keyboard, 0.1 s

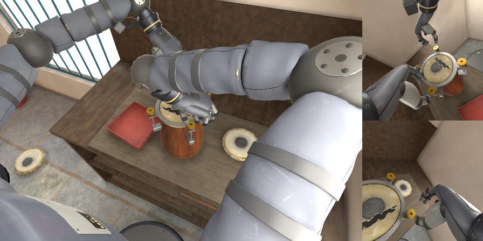R 25 459 347, 0 100 0, 100 0 8, 41, tips 15 19 125, 24 75 125, 7 75 125, -10 40 66, -22 39 60. L -63 442 547, 0 100 -1, -80 0 59, 41, tips 15 -19 125, 24 -75 125, 6 -75 125, -10 -40 66, -21 -39 60. Base. Camera 789, -3 80 60, 100 4 0

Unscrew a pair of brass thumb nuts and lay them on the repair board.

R> a4 f4 w3 e4 L> d1 f9 e5
